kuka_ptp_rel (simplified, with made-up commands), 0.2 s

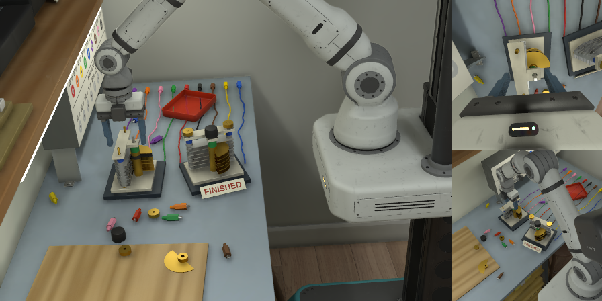R joints 8 40 94 0 46 -96, 634 -81 128, 0 0 -100, -100 3 0, 73. Torso joints 490. Base. Camera 374 1312 924, 1 -85 -52, -100 3 -6

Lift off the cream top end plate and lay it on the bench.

PTP_REL {A1 -0.02, A2 0.16, A3 -0.11, A4 0.00, A5 -0.02, A6 0.02}
GRIP(66.5)
